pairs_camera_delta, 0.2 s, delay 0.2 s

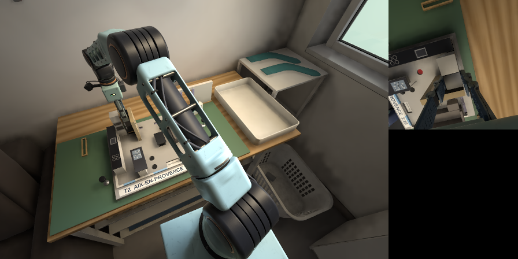R -332 -72 793, 0 63 78, -40 -71 57, 39. Base. Camera 730, 0 -63 -78

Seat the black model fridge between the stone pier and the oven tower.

position x=+0 y=+2 z=+3 rotation rx=+0.1 ry=+0.0 rz=+0.0 grip=-39 | base forward=+0 left=+0 turn_left=+0.0
